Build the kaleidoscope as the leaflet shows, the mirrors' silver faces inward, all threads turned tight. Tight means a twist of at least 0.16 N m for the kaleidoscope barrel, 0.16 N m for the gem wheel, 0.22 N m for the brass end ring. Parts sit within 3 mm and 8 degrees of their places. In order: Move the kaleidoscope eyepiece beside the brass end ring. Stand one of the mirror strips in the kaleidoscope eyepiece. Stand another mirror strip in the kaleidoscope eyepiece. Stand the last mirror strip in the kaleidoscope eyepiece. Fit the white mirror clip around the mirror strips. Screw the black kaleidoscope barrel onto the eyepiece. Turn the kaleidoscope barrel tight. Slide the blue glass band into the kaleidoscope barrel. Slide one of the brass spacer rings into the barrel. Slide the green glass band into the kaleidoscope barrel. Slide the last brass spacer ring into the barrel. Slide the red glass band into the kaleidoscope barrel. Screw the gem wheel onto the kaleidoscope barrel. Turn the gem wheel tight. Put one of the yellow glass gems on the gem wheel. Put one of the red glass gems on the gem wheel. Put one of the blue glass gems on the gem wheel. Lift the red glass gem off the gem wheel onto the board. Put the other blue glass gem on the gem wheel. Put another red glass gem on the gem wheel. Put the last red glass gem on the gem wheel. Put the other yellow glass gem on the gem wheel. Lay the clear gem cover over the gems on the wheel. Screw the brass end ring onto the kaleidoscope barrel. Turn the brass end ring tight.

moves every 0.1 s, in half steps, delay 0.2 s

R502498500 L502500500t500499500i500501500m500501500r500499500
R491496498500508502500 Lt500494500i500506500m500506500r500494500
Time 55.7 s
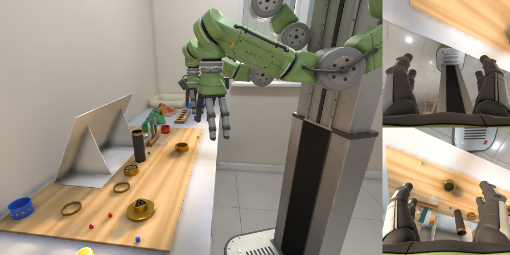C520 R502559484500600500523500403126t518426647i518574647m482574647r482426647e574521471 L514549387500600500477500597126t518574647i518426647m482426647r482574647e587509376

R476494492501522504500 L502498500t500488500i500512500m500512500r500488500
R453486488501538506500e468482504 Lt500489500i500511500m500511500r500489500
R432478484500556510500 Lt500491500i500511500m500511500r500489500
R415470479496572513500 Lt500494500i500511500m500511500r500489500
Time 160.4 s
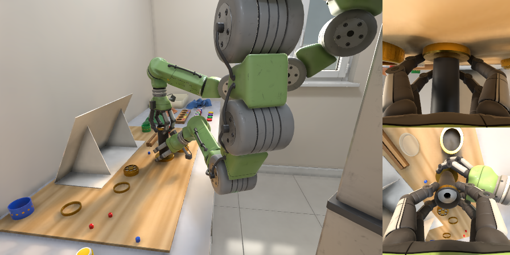C520 R467577457500600500577500436027t519481646i518524646m482523646r482481646e538527429 L466605458434562544445501417079t518547647i518452646m482480643r482519643e525568356

R502500499500610500500 Lt500486499i499521498m500491502r500511502
R502500499500614500500 Lt500494500i499509500m500481503r500520503
R500500498500616500500 Lt500495500i500508500r500515502
R500500498500616500500
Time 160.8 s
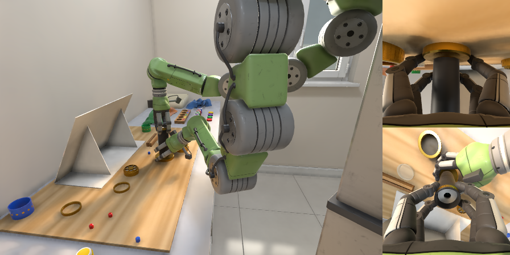C520 R467577458501600500515500401027t519481646i518524646m482523646r482481646e538525429 L466605458434562544445500417079t518548646i518452646m482475644r482524645e525568356

R500500498500614500500e500490502 Lt500492500i500512500m500499500r500501500
R500500498500614500500 Lt500487499i500519499m500509499r500492499
R500500498500614500500 Lt500479498i500530496m500520496r500481496
R500502498500616500500 Lt500471496i500541492m500528493r500472492
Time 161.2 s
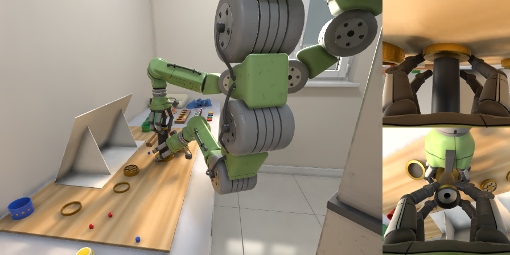C520 R468577458501600500435500424027t519481646i518524646m482523646r482481646e538522429 L466605458434561544445500417080t518548646i518452646m482464646r482535646e525568356

R500502498500616500500 Lt500475497i500535494m500515496r500484496
R500502498500614502500e502492500 Lt500481498i500528497m500499501r500501501
R500502500501614502500 Lt500485499i500522498m500490503r500510502
R500502500502616500500 Lt500487500i500518499m500489503r500512502
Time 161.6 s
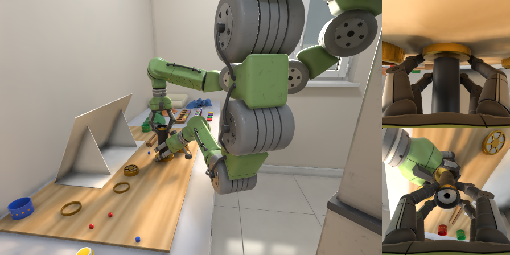C520 R468577457501600499400501500027t519480646i518524646m482523646r482481646e539519429 L465605459435562544445500417078t518548646i518453646m482482642r482517643e525568356

R500502500500616500500 Lt501489500i500516500m500490502
R500502500500614502500e500490502 Lt501491500i499514500m500493501r500507501
R500502500500614502500e502502500 Lt501492500i499513500m500494501r500505501
R500502500502616500500e498504500 Lt500493500i499512500m500495501r500505501
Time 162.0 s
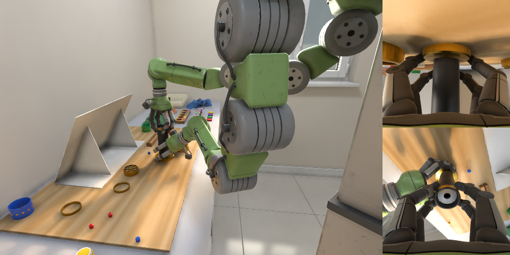C520 R468577457500600499435501576027t519481646i518524646m482523646r482481646e539516429 L466605458434561544445500417080t518548646i518452647m482471646r482529645e525568356

R500502502502616500500e498504500 Lt500491500i499515499m500499500r500501500
R500502502502614500500 Lt500487500i499520499m500506499r500494499
R502502500500602500500e502494500 Lt500483499i499525498m500512498r500489498
R502502500500582502500t499529485i501458477m501458476r501540476e504504501 Li499526497m500511498r500490498
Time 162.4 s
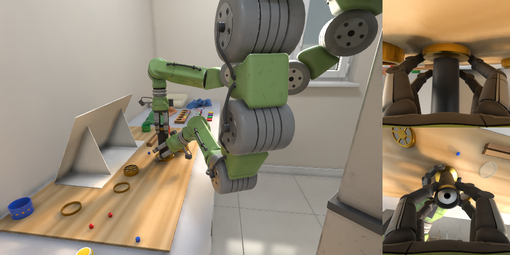C520 R467577457500600500515500599027t519481646i518524646m482523646r482481646e539515429 L466605458434561544445500417080t518548647i518452647m482466646r482533646e525568356

R501498502501552502500t499515494i501478492m501477492r501522491e502512500 Lt500486499i499523498m500503499r500497499
R501496502502522500500t500499500i500500501m500499500r500501500 Lt500489500i499519499m500496501r500504501
R502496500500506500500i500501500m500501500r500499500 Lt501491499i499516499m500492501r500508501
Rt500499500i500501500m500501500 Lt501492499i499514499m500492501r500508501
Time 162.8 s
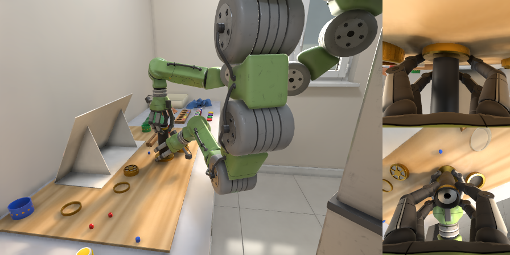C520 R467577457499600500561500579028t519480646i518524646m482523646r482480646e540516429 L466605458434561544445500417079t518547647i518452647m482476645r482523644e525569356

R502496500500482500500t500499500i500501500m500501500r500499500 Lt501493500i499513500m500493501r500506501
R502496500500456500500t500498500i500503500m500502500r500498500 Lt500493500i499512500m500495501r500505501
R502498500501428502500t499492500i500507500m500507500r500491500 Lt500492500i499512499r500502500
R501498502501402502500i500505499m500508499r500491499 Lt500488500i499518499m500505499r500496499
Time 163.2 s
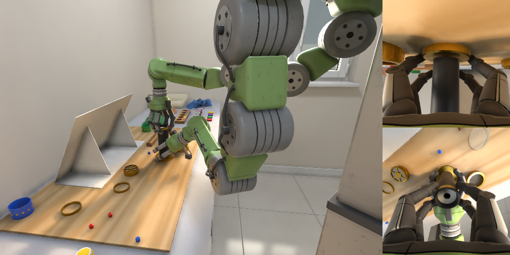C520 R467577457500600500555500584033t519477646i518526647m482526647r482476647e539516429 L466605458434562544445500417080t519548646i518452646m482467646r482532646e525569356

R504500501500390500500i500502500m500505500r500493499e495518503 Lt500484499i499524498m500511498r500489498e500498502
R504498499500388500500m500500499r500498500 Lt500483499i499526497m500512497r500488498
R502498499500388500500m500498500r500501500 Lt500484499i499524498m500506499r500494499
R502500499500386500500 Lt500487500i499520499m500497501r500502501
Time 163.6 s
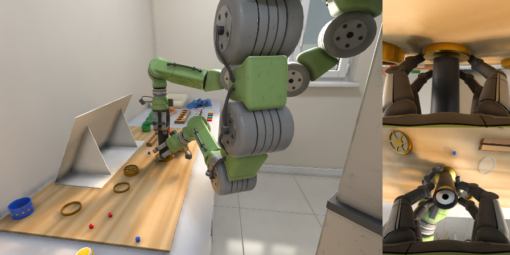C520 R467577458499600500484500599046t519470646i518531647m482533646r482467646e540520429 L466605458434562543445500416079t519547646i518452646m482473645r482527645e525569356

R502498499500386500500 Lt500490500i499517499m500493502r500507502
R502498499500388500500 Lt500491500i499515500m500492502r500508502
R502498499500388500500 Lt500492500i499513500m500493501r500507501
R504500499500386500500 Lt500493500i499512500m500494500r500506500
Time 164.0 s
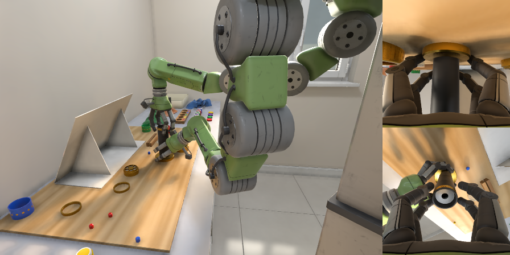C520 R467577457500600499415500553046t519469646i518531647m482531646r482468646e539522429 L466605458434562543445500416079t518547647i518452646m482472646r482527646e525569356

R502498499500386500500 Li499511500
R502498500500388500500 Lt500491500i499515500m500501500r500499500
R502498499500388500500 Lt500487500i499521499m500508499r500492499
R504500499500386500500 Lt500481498i499529496m500515497r500485497
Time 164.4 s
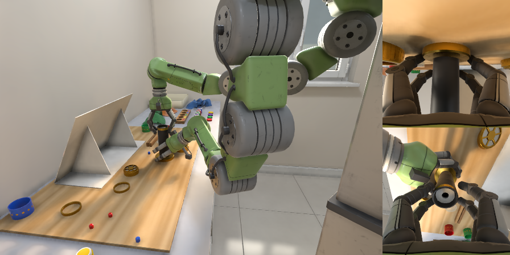C520 R467577457500600500404500471046t519469646i518531647m482531646r482468646e538524429 L466605458434562543445500416080t518548647i518452646m482465646r482534646e525569356

R504498499500386500500 Li499529496m500514497r500486497
R502498499500386500500 Lt500484499i499525497m500504499r500496499
R502498499500388500500 Lt500487499i499520498m500495501r500505501
R504498499500388500500 Lt500490500i499517499m500491502r500509502
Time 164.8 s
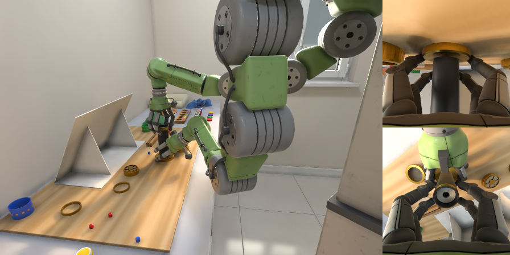C520 R467577457501600500459500409046t519469646i518531647m482531646r482468646e538526429 L466605458434562544445501416079t518547647i518452646m482479644r482520644e525569356

R502498500500386500500 Lt500491500i499515500m500490502r500510502
R502498499500386500500 Lt500492500i499513500m500492501r500508501
R502498499500400500500 Lt500493500i499512500m500494501r500506501
R504500499500420500500i500499500 Lt500492500i499513500
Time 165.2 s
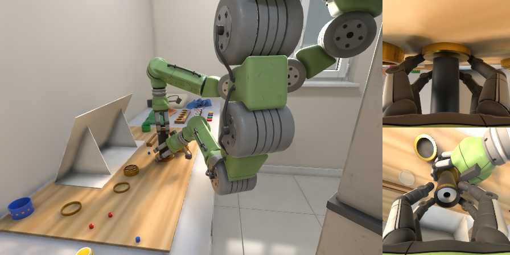C520 R467577457501600500542500409046t519469646i518531647m482531646r482468646e538527429 L466605458434562543445500416080t518547647i518452646m482470646r482529646e525569356

R504500499500448502500t500504500i500495500m500495500r500505500 Lt500489500i499518499m500504500r500496500
Ri500495500 Lt500485499i499524498m500511498r500489498
R502500500t500504500i500495500r500505500 Lt500481498i499529496m500515496r500485496
R502500500500500500500t500504500i500494500m500496500r500505500 Lt500483499i499526497m500508498r500492498
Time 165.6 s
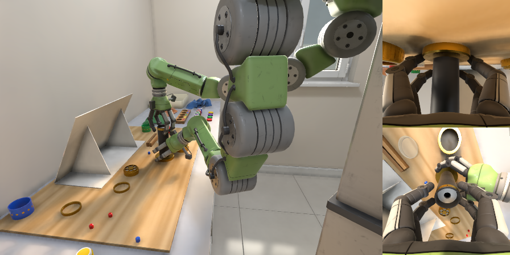C520 R467577457500600500581500442041t519472646i518528647m482529646r482471646e538528429 L466605458434562543445501416080t518547647i518452646m482468646r482531646e525569356

Rt500504500i500499499m500499500r500505500 Lt500492500i499514500m500491502r500509502
Rt500504500i500500499m500501500r500505500 Lt500495500i500509500m500483503r500517503
Rt500504500m500501500r500505500 Lr500514502
Rt500504500r500505500
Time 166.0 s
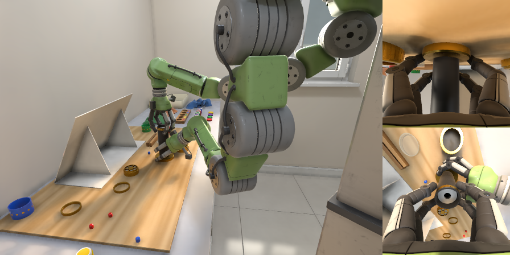C520 R467577457500600500582500442034t519477646i518527647m482527647r482477646e538528429 L466605458434561544445501416080t518547647i518452646m482473645r482526645e525569356

Rt500501499i500497499m500497499r500502499 Lt500491500i500516500m500503500r500497500
R504500499502518500500t500513495i500477493m500478493r500520492 Lt500484499i500525498m500515498r500486498
R504500499502544500500t500524489i500462483m500462483r500535482 Lt500475497i500537494m500526494r500475494
R502500499500570500500t500530484i500456476m500456476r500542474 Lt500472496i500541492m500525493r500475493
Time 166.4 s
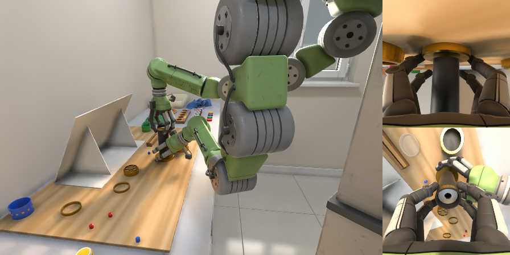C520 R467577457500600500581500441032t519479646i518527646m482527646r482480646e538528429 L466605458434562544445501416080t518548647i518452647m482465647r482534646e525569356

R502500499500592500500i500457477m500458477 Lt500478498i499533495m500508498r500492498
R502498499500604500500t499528485r500541475 Lt501483499i499526497m500494502r500506502
R500498498500606500500r500540476 Lt500486499i499521498m500489502r500513502
R500498498500608500500 Lt500488499i499518499m500488502r500512502
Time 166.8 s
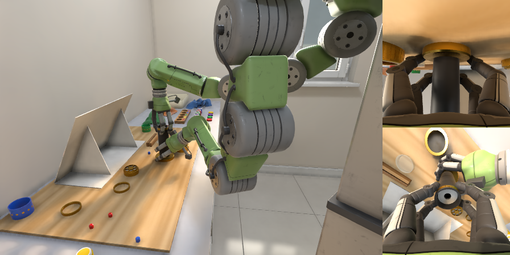C520 R468578457501600501535500407027t519482645i518525646m482524645r482482645e538527429 L466605459435562544445500417078t518547647i518453646m482482643r482516643e525569356

R500500498500608502500 Lt500494500i499510500m500486502r500514502
R500500498500608502500 Lt500495500i500508500m500488501r500511501
R500500498500606500500 Lm500492501
R500500498500606500500 Lt500490500i500513500m500501500r500499500
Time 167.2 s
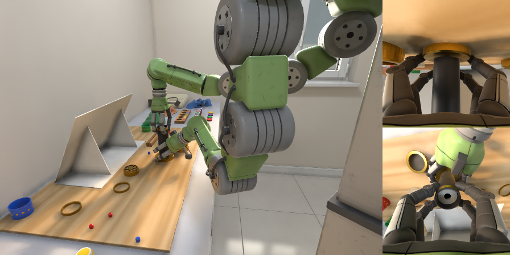C520 R468578458501600500457500410027t519482645i518524646m482524645r482482645e539524429 L466605458434562544445500417080t518548647i518452646m482468646r482532646e525569356

R500500498500608500500 Lt501484499i500521498m500511498r500489498
R500500500500608500500 Lt501476497i499533495m500523495r500478495
R500500500502606500500 Lt500471495i499541491m500526492r500474492
R500500500502606500500 Lt500476497i499534494m500512497r500488497
